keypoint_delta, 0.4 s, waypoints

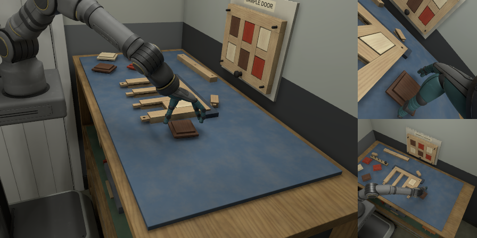R 39 428 750, 1 100 0, 97 -1 25, 81, tips 13 -12 103, 18 90 104, 4 90 105. Base. Camera 482, 3 49 87, 100 -6 0

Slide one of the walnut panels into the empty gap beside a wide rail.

R500518500500500500500499500t500505502i500494502m500496501 B500500500
